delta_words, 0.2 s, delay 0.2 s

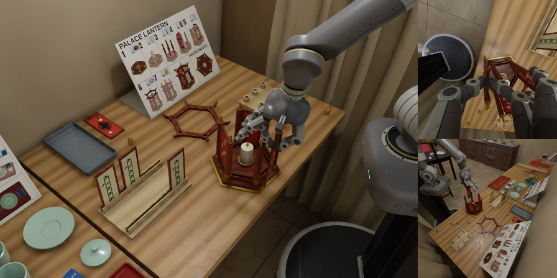R 194 735 753, -9 100 3, -91 -10 41, 1, tips 0 -15 175, 30 96 176, 0 10 178, -30 100 175. Base. Camera 969, 1 69 72, 100 -2 0

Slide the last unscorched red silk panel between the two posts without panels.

R right 15 down 14 away 52 cw 19 tipright 1 close 1t500506498i500500500m500489495r500500500 B500500500
